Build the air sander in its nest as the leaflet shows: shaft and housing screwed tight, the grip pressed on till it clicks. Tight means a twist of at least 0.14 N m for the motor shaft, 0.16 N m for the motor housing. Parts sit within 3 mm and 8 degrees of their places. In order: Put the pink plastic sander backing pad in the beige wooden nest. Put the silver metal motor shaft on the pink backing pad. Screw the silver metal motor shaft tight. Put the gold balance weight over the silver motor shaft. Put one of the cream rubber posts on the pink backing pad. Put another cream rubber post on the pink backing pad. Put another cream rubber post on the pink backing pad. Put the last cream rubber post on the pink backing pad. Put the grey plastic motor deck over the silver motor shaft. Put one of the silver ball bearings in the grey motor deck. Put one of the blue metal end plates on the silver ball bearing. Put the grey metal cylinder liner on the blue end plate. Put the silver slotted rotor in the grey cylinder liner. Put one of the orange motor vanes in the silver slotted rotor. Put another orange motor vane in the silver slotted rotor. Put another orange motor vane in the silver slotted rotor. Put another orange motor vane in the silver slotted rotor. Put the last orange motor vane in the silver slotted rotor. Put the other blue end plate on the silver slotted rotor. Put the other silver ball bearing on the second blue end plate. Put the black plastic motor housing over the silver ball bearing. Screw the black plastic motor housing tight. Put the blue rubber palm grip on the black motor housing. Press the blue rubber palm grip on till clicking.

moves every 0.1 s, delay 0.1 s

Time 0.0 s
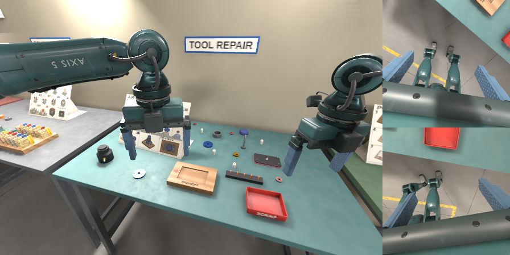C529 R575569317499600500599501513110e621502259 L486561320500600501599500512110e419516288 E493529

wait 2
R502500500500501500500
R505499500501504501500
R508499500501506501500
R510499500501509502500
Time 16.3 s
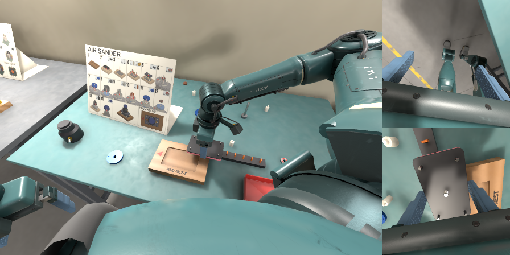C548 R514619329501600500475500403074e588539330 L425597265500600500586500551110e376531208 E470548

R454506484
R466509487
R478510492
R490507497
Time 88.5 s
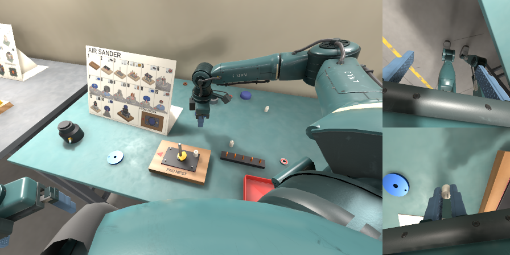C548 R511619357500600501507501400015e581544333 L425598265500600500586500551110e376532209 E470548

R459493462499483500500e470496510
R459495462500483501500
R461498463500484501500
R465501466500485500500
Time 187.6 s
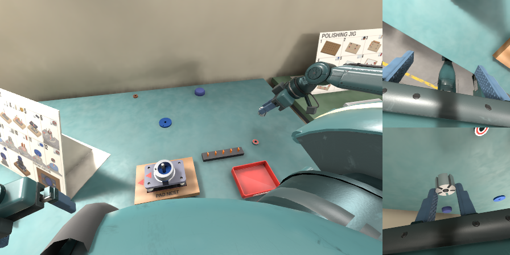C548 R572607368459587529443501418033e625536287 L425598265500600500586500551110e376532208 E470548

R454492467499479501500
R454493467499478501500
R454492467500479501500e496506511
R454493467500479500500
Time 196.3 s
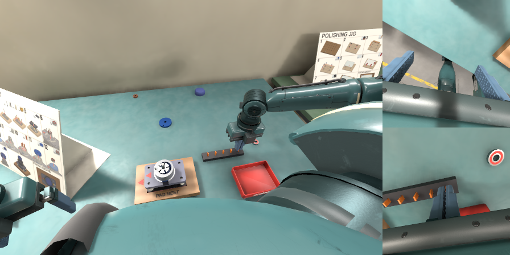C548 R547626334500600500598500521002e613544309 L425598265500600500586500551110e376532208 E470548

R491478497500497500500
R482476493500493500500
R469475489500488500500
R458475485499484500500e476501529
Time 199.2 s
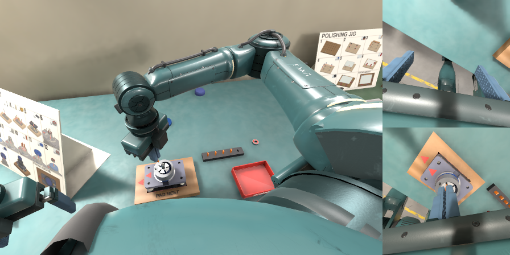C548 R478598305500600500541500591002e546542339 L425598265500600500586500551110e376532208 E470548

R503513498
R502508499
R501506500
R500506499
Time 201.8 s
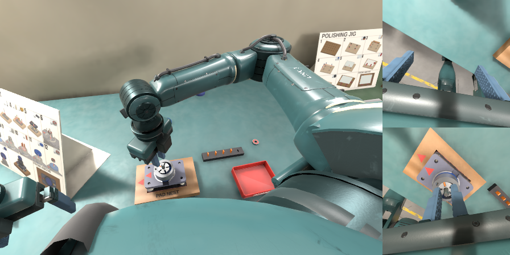C548 R481601305500600500543500590018e549544339 L425598265500600500586500551110e376532209 E470548

R543501518500518500500e551496495
R547506520500520500500
R547509521500521500500
R547510521500521499500
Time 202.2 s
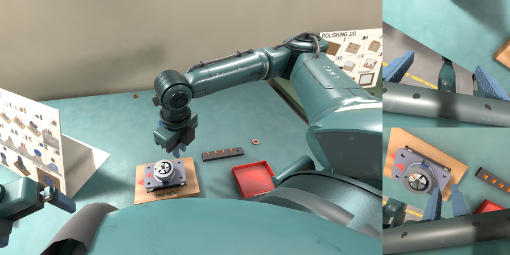C548 R497601313499600500564500577018e569542337 L425598265500600500586500551110e376532208 E470548

R547512520500521499500
R547513520500521499500
R547515519500520499500
R546516520500520500500
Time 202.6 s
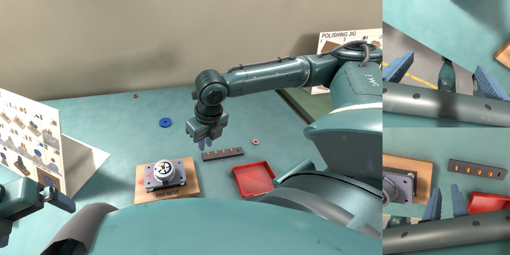C548 R516606322500600500584500554018e591544328 L425598265500600500586500551110e376532208 E470548

R544518519500519500500
R541519518501518500500
R533519513500514499500
R522517509500510499500
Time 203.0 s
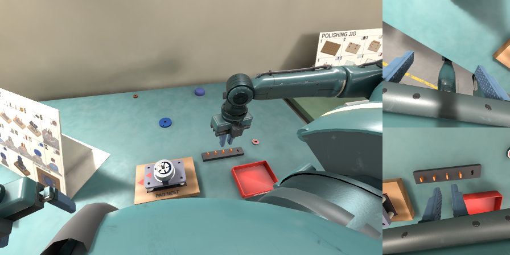C548 R534613330499600500596501529018e607544315 L425598265500600500586500551110e376532208 E470548

R511513505500505500500
hold
R501501501
hold
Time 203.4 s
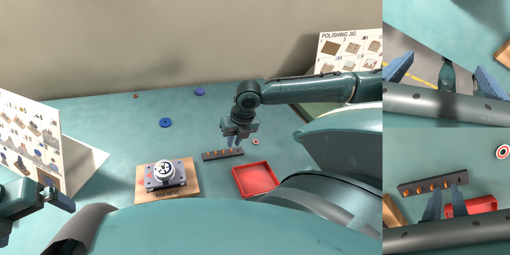C548 R541619333499600500598501520018e611544312 L425598265500600500586500551110e376532208 E470548

hold
R498508499
R497517499
R498519499
R500515500
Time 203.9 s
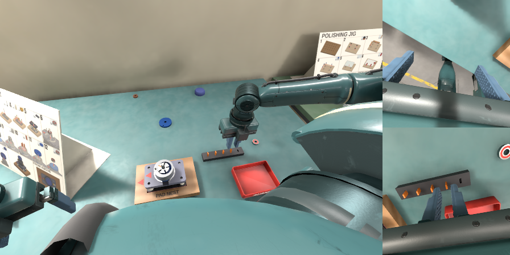C548 R540622333500600500598500520018e610545313 L425598265500600500586500551110e376532209 E470548

R500509500
hold
R500500500
R501500500500500500482
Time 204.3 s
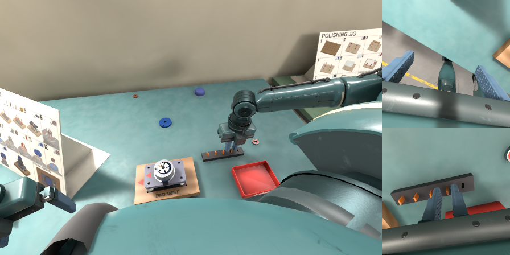C548 R540626333500600500598500520018e609546314 L425598265500600500586500551110e376532208 E470548

hold
R500500500
hold
hold
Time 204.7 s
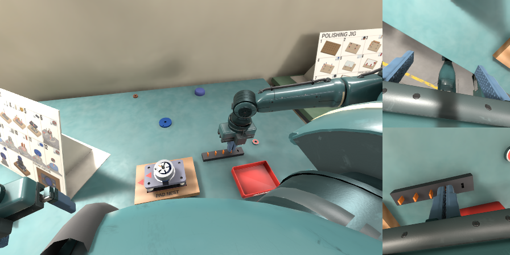C548 R540626333500600500598500520002e609546314 L425598265500600500586500551110e376532208 E470548

hold
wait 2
R500492500
R498484499
R492478497500502500500
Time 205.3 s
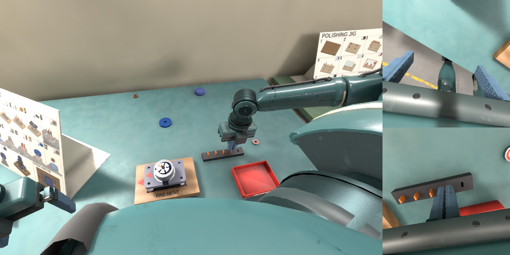C548 R540624333500600500598500520002e609545314 L425598265500600500586500551110e376532208 E470548

R484477493500503499500
R471476488500504500500e481497519
R460476484500506500500
R454476482501507500500
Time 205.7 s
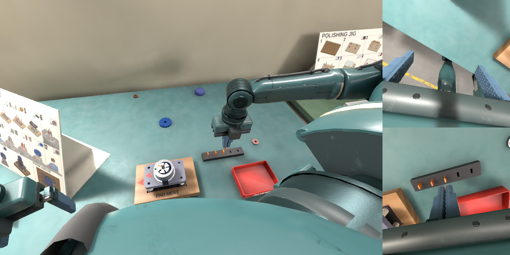C548 R531614329500600500599500515002e606544317 L425598265500600500586500551110e376532208 E470548

R452478480500507500500
R452480479500507500500
R451481479500508501500
R450483479500508501500
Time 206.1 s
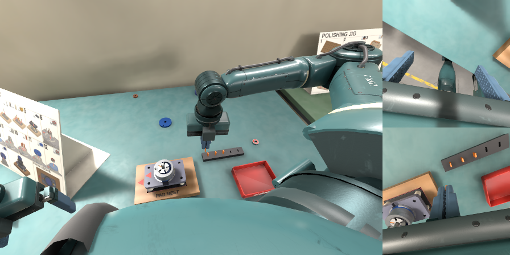C548 R512605320501600500600499505002e589544330 L425598265500600500586500551110e376532208 E470548

R450484479500508501500e442495520
R452486480500507500500e442495515
R456489481500507501500e446495509
R466495485500505501500
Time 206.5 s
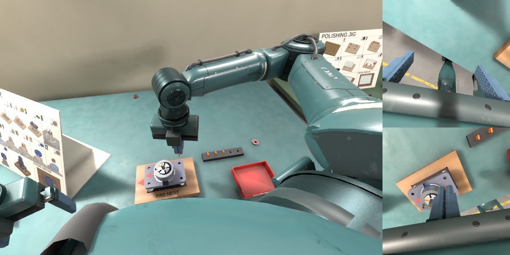C548 R492600311501600500600499494002e565544338 L425598265500600500586500551110e376532209 E470548

R477500490500503501500
R488500496
R496501499500501500500
hold
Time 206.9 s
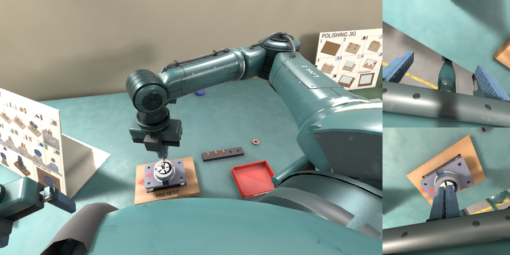C548 R483598307500600500600500490002e552543339 L425598265500600500586500551110e376532209 E470548

hold
R499507499
R499512499
R499513499
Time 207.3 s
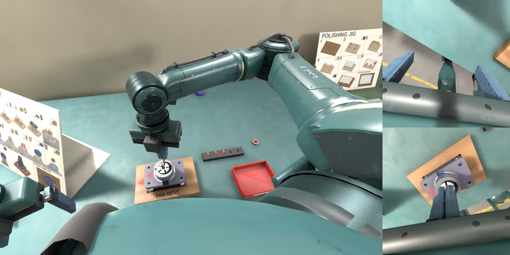C548 R483600307500600500599500490002e552543339 L425598265500600500586500551110e376532209 E470548

R499511500
R500509499
R500507500
R500504500
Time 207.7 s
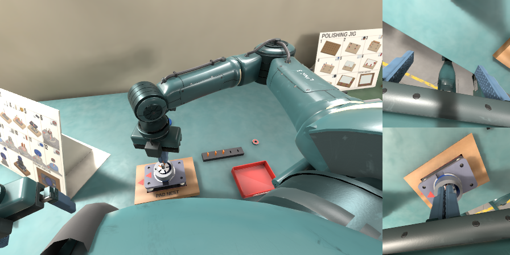C548 R483604307500600500599500490002e551546339 L425598265500600500586500551110e376532208 E470548

R500502500
hold
hold
R500503500
R500507500
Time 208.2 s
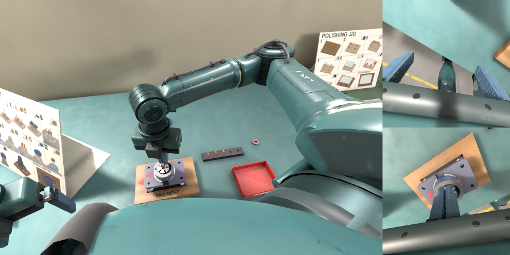C548 R483605307500600500599500490002e551547339 L425598265500600500586500551110e376532208 E470548

R500508500
R500506500
R500504500
hold
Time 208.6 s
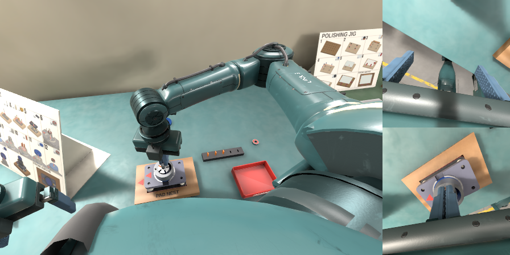C548 R483608307500600500599500490002e551548339 L425598265500600500586500551110e376532208 E470548

hold
hold
R500499500500500500510
R500500500500500500507
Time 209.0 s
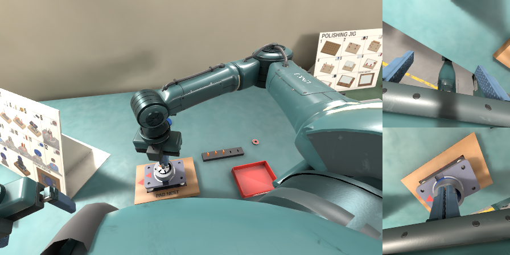C548 R483608307500600500599500490003e551548339 L425598265500600500586500551110e376532208 E470548

R500500500
hold
R500494500
R500483500
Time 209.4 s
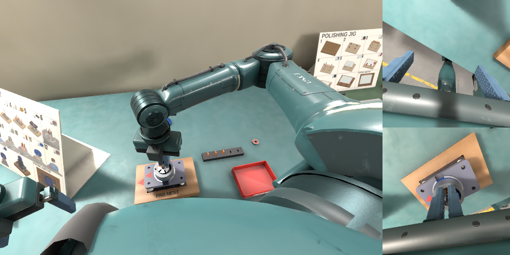C548 R483608307500600500599500490008e551548339 L425598265500600500586500551110e376532208 E470548

R504479502500499500510
R511483505500498500500
R522491510500496500500
R533498516500494500500e540495496
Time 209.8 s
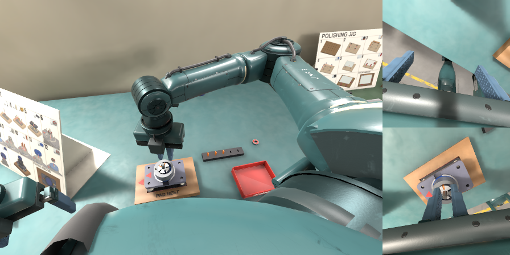C548 R486601308500600500600500492018e554545339 L425598265500600500586500551110e376532209 E470548

R541504519500493500500e550497492
R545508521499492500500e555498487
R546511521499492499500
R546513521500492499500
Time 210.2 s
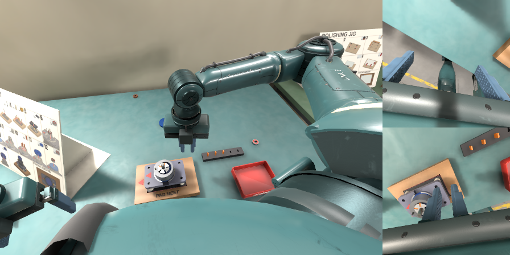C548 R503603317499600500600501502018e573544336 L425598265500600500586500551110e376532208 E470548

R546516520500492499500
R546518520500493499500
R543519520500493500500
R539521518500493500500
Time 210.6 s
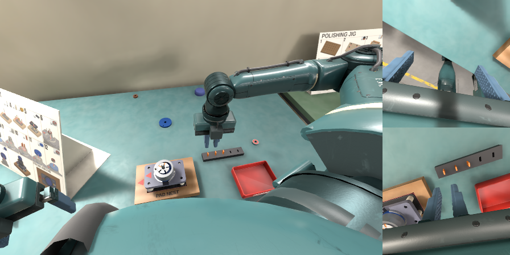C548 R521610326500600500599500513018e594545326 L425598265500600500586500551110e376532208 E470548

R531521514500494500500
R521519510
R510513505500498499500
R504507502
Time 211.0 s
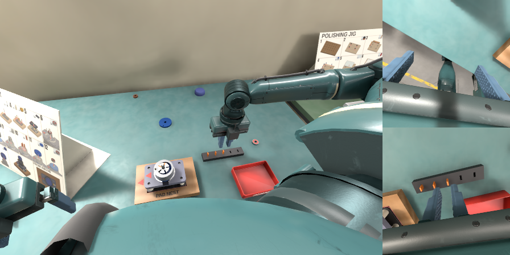C548 R533618331499600500598501519018e605545318 L425598265500600500586500551110e376532208 E470548

hold
R500500500
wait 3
R499499500
hold
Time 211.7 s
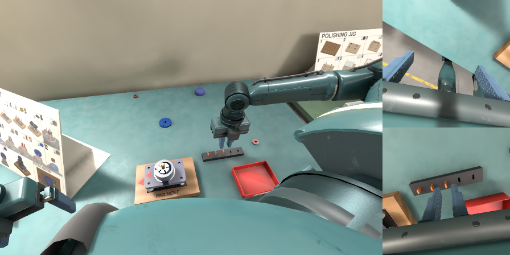C548 R533619331500600500598500520018e605545318 L425598265500600500586500551110e376532208 E470548

hold
hold
R499509499
R499518499
R499520499
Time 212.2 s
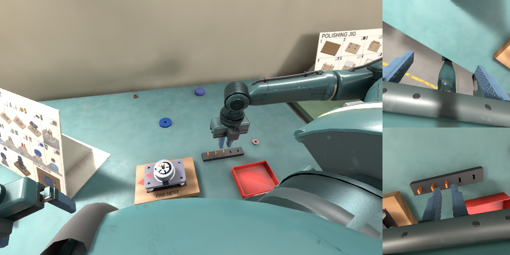C548 R533620331500600500598500520018e604546318 L425598265500600500586500551110e376532209 E470548

R500515500
R500508500
R500503500
hold
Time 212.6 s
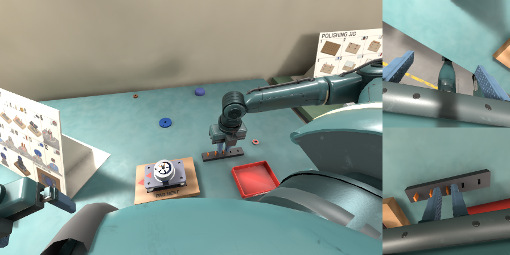C548 R533626331500600500598500520018e603548319 L425598265500600500586500551110e376532208 E470548

R500500500500500500482
hold
hold
hold
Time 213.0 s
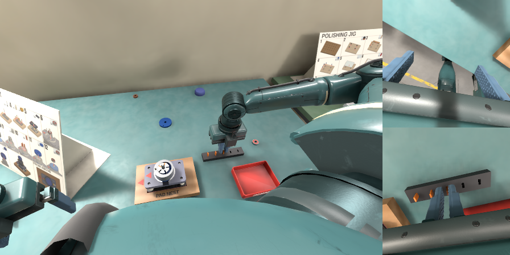C548 R533627331500600500598500520005e603548319 L425598265500600500586500551110e376532208 E470548

hold
hold
R500492500
R499484500500499501500
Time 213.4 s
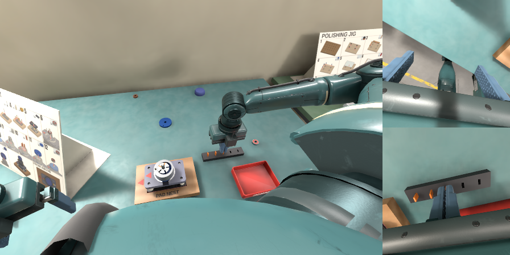C548 R533627331500600500598500520002e603548319 L425598265500600500586500551110e376532208 E470548

R493477496500492500500
R485474492500482500500e492492508
R474472486500470500500
R466472482500461500500
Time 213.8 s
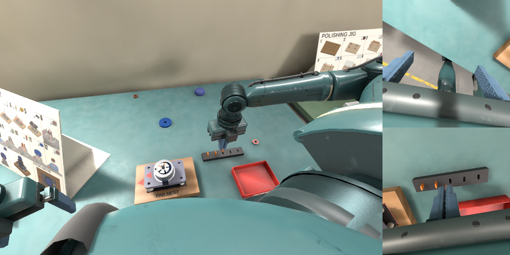C548 R530618329500600500595500532002e602545320 L425598265500600500586500551110e376532209 E470548

R462474478499455500500
R460476478499453500500
R460479478499454500500
R461481478500454500500
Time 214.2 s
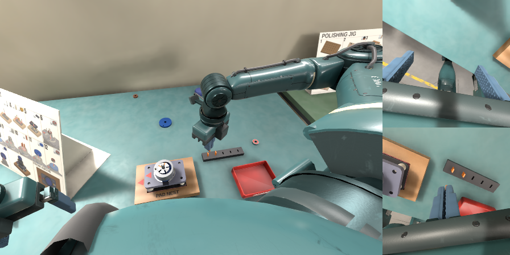C548 R515607321500600500559500581002e590544329 L425598265500600500586500551110e376532209 E470548

R461483478500454500500e451492519
R461485478499454500500e451490516
R461486478499454500500
R461488479499454500500
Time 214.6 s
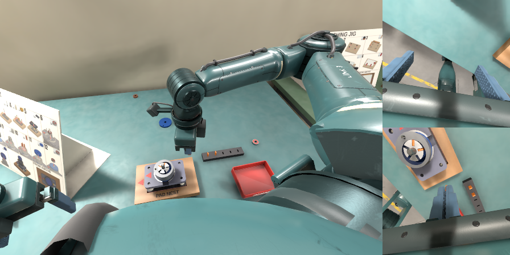C548 R499600311500600500497500600002e570541337 L425598265500600500586500551110e376532209 E470548

R463492480500456500500
R466497481500460501500
R475504485500470501500
R484509491500481500500
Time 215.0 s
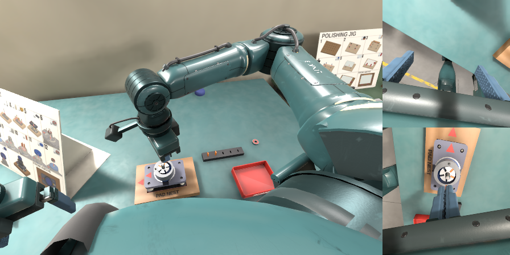C548 R484596302500600500439500579002e550539339 L425598265500600500586500551110e376532209 E470548

R493507496500491500500
hold
hold
hold
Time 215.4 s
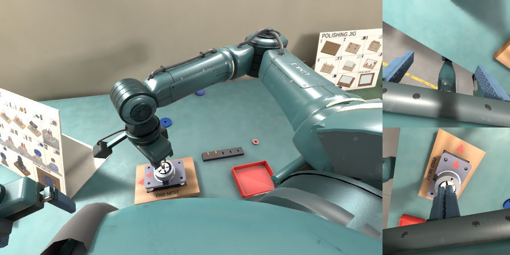C548 R480598300500600500425500567002e544541339 L425598265500600500586500551110e376532208 E470548

R500507500
R501513501
R501514501
R501511501
